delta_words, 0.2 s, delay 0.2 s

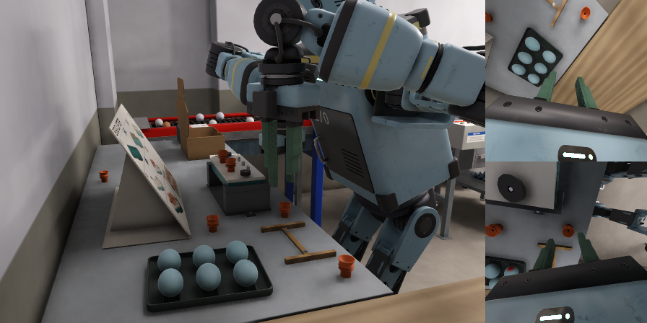R 93 305 932, 0 100 0, 80 0 60, 44. L 58 165 589, 0 100 0, 62 0 -79, 38. Base. Camera 404, 0 27 96, 100 2 0

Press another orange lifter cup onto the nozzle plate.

R right 4 down 26 near 5 tipnear 1 ccw 2 L right 0 B500500500
